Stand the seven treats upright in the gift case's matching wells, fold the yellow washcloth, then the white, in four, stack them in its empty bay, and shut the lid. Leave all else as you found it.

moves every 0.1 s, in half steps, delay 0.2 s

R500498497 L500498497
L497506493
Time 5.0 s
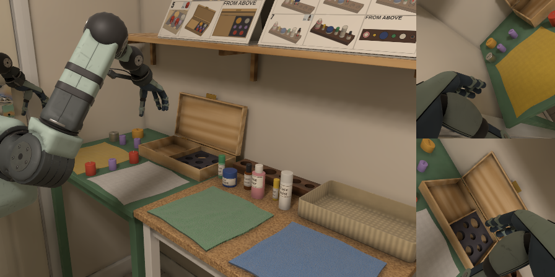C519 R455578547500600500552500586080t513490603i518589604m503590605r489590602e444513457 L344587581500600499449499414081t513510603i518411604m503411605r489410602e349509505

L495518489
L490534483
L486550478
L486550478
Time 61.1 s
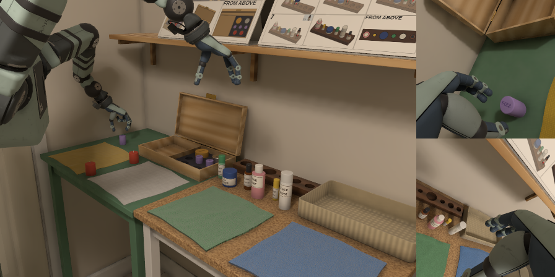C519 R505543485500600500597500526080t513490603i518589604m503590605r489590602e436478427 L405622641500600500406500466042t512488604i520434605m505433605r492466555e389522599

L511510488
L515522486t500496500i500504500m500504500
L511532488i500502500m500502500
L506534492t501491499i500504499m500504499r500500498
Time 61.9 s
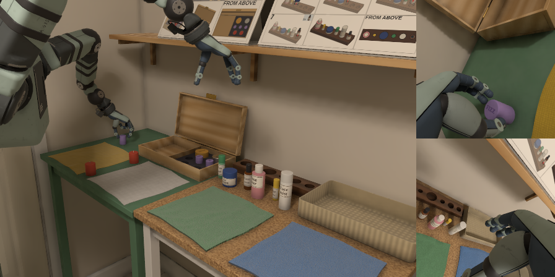C519 R505543485500600500597500526080t513490603i518589604m503590605r489590602e436478427 L408630639500600500406500467032t513482604i520437605m505437605r492466555e390528600

Lt500497500i500505500m500505500
Lt500497500i500505500m500505500
L498498496t500502500i500500499m500505500
Lt500498500i500501500m500501500
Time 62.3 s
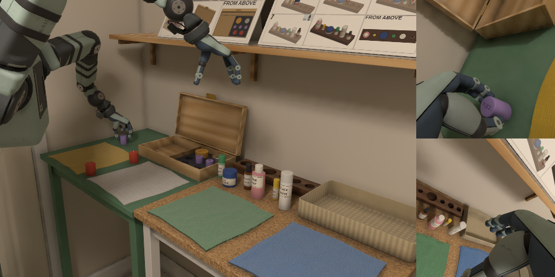C519 R505543485500600500597500526080t513490603i518589604m503590605r489590602e436478427 L408631639500600500406500467025t513480604i520442605m505443605r492466556e390529600

Lt500492498i499503499m500502498r500500499
Lt501486497i499506499m500504498r500500497
L500486497t500491498i499504499m500503499
L500464497t501491498i500505499m500504499
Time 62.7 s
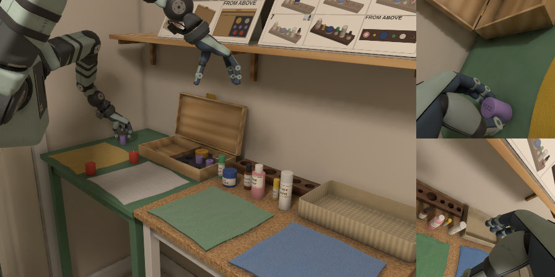C519 R505543485500600500597500526080t513490603i518589604m503590605r489590602e436478427 L407631639500600500406500467024t513480604i520444605m505445605r492466555e390529600

L509440491r500500498
L521422481500506500500r500500498
L545430464500512500500t501491498r500500498
L573462446500520500500t501490498i499506499r500500498
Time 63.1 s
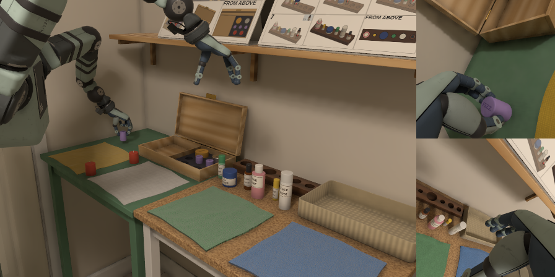C519 R505543486500600499597500526080t513490603i518589604m503590605r489590602e436478427 L408625638500600500406500467022t513479604i520444605m505444605r492466552e392523598

L589490433500524500500m499505498r500500498
L593500431500526500500t501488497i499507498m499506498r500500498
L593500431500526500500i499508498m500507498r500499498
L593498431500526500500t501487497
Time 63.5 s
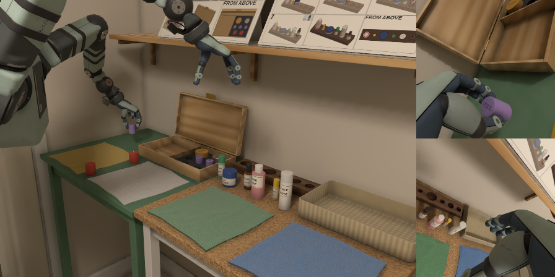C519 R505543485500600500597500526080t513490603i518589604m503590605r489590602e436478427 L422616628500600500402500479022t513479604i520444606m505444605r492466550e402515591

L591496430500524500500
L591496430501524498500t502486497r500499499
L593498428501524498500i498508498e551508453
L594498430500526500500r500499499e548512453
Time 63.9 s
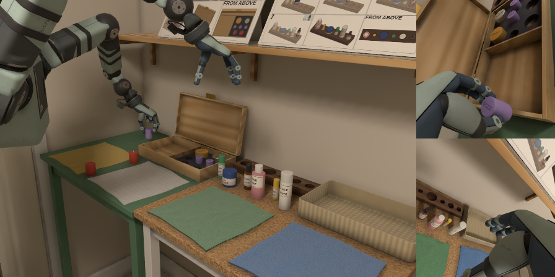C519 R505543485500600499597500526080t513490603i518589604m503590605r489590602e436478427 L442616614500600500400500498021t513479604i521445605m506445605r492465548e413514582

L593498431500526500500e541512456
L593496431500526500500e536514459
L590498432500524500500e534520463
L587498432498524499500e530524465
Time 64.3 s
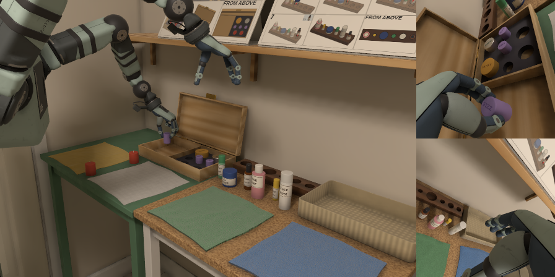C519 R505543485500600500597500526080t513490603i518589604m503590605r489590602e436478427 L462616600500600500401500516021t513479605i520444606m506445605r492464547e422515572

L571506445498520499500
L542520466501512498500
L516524484
L503512495
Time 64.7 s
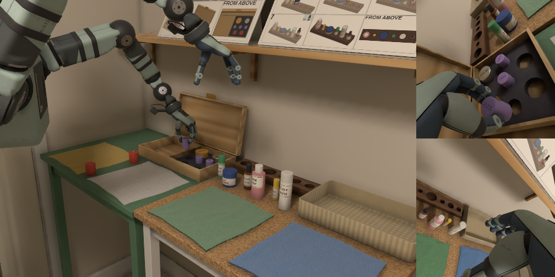C519 R505543485500600500597500526080t513490603i518589604m503590605r489590602e435478427 L480617587500600499406500533021t513479605i520444606m506445605r492464547e428520565

hold
hold
hold
L497510498
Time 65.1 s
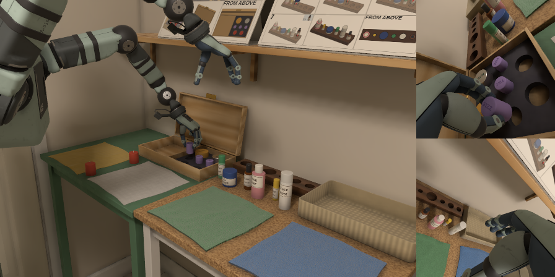C519 R505543485500600500597500526080t513490603i518589604m503590605r489590602e435478427 L483620585500600500406500534021t513479605i520444606m506445605r492464547e430523565

L494522498
L494526498
L496522499
L498520499
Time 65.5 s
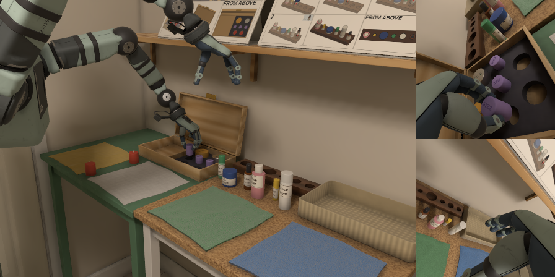C519 R505543485500600500597500526080t513490603i518589604m503590605r489590602e435478427 L482623585500600500406500534021t513479605i520444606m506445605r492464547e430524565

L498516499
L497516498
L497514498
L500508497
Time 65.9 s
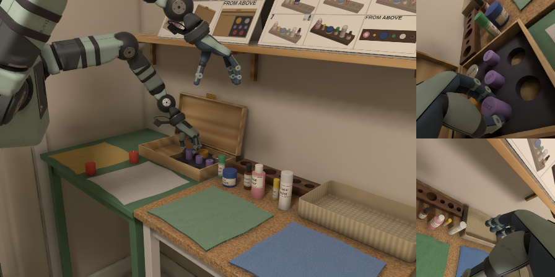C519 R505543485500600500597500526080t513490603i518589604m503590605r489590602e435478427 L482627585500600500406500534021t513479605i520444606m506445605r492464547e430528566

hold
hold
hold
Lt501493498i499504499m500503499
